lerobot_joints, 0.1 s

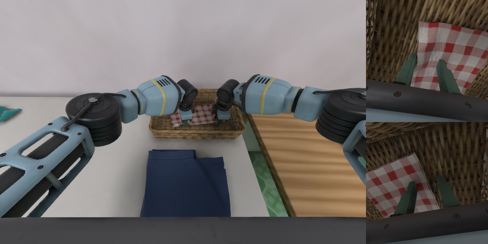R joints 112 24 -107 69 87 -66 -42, 630 -179 32, 13 -1 -99, -99 1 -13, 38. L joints 108 -5 -104 45 86 -71 -29, 630 -6 32, 13 3 -99, 98 16 13, 38. Torso joints 403. Base. Head 0 50. Camera 192 0 543, 64 0 -77, 0 -100 0
{"right_j1.pos": 112.4, "right_j2.pos": 24.2, "right_j3.pos": -107.4, "right_j4.pos": 69.3, "right_j5.pos": 87.0, "right_j6.pos": -65.6, "right_j7.pos": -41.8, "right_grip.pos": 34, "left_j1.pos": 108.5, "left_j2.pos": -4.7, "left_j3.pos": -104.1, "left_j4.pos": 44.6, "left_j5.pos": 86.5, "left_j6.pos": -71.1, "left_j7.pos": -28.6, "left_grip.pos": 35, "t1.pos": 402.7, "forward.pos": 0.0, "left.pos": 0.0, "turn_left.pos": 0.0, "pan.pos": -0.1, "tilt.pos": 49.9}

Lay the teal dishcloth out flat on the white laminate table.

{"right_j1.pos": 112.0, "right_j2.pos": 23.4, "right_j3.pos": -106.6, "right_j4.pos": 67.1, "right_j5.pos": 89.6, "right_j6.pos": -68.2, "right_j7.pos": -44.1, "right_grip.pos": 34, "left_j1.pos": 108.0, "left_j2.pos": -5.3, "left_j3.pos": -102.7, "left_j4.pos": 42.2, "left_j5.pos": 88.4, "left_j6.pos": -72.9, "left_j7.pos": -33.1, "left_grip.pos": 35, "t1.pos": 402.7, "forward.pos": 0.0, "left.pos": -0.1, "turn_left.pos": 0.0, "pan.pos": -0.1, "tilt.pos": 50.0}
